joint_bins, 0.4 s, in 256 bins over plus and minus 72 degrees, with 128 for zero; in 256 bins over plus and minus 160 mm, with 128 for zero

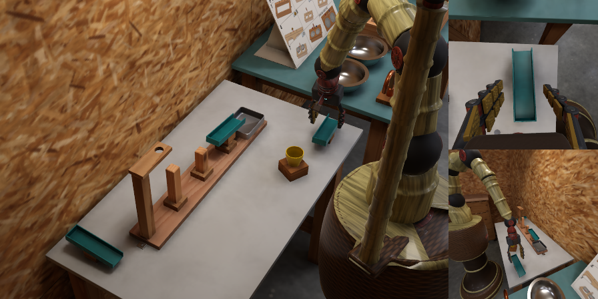R joints 28 15 57 83 -40 16 78, 499 -303 76, 9 -26 -96, -93 -36 0, 78. Torso joints 265. Base. Camera -448 1014 1415, 55 -49 -68, -67 -74 0

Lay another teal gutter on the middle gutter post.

129 133 136 117 119 125 135 74 128 128 128 128
